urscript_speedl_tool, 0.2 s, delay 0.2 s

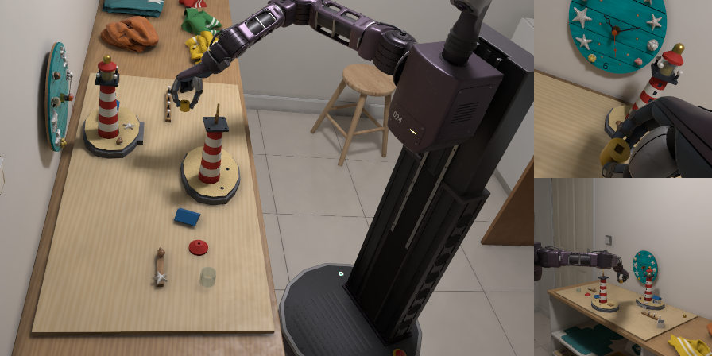R -77 828 1242, -3 94 -34, -100 0 9, 20, tips 14 23 104, 20 56 105, 5 55 105, -9 36 47, -18 35 43. Base. Camera 1032, 11 64 76, 99 -17 0

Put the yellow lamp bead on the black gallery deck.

speedl(in_tool([0.135, -0.126, -0.101, 0.10, 0.00, -0.28]), a=5)
rq_move(238)
set_thumb([-0.006, -0.003, -0.001])
set_index([-0.002, -0.005, -0.001])
set_middle([0.000, 0.000, 0.000])
set_ring([0.000, 0.000, 0.000])
set_little([0.000, 0.000, 0.000])
set_base([0.000, 0.000, 0.00])
